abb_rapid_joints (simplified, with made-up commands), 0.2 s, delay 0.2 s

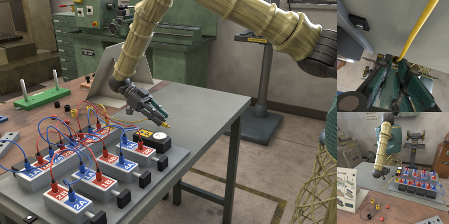R joints 128 35 -44 93 27 -96 -4, 428 -627 60, -25 86 -45, -96 -28 -1, 14. Torso joints 635. Camera 1036 170 548, -57 -71 -42, -77 63 -1
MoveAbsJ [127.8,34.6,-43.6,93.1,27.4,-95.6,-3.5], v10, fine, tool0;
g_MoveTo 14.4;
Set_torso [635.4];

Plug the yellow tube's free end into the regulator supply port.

MoveAbsJ [134.8,24.3,-49.2,102.6,27.6,-80.8,-7.3], v300, fine, tool0;
g_MoveTo 0.0;
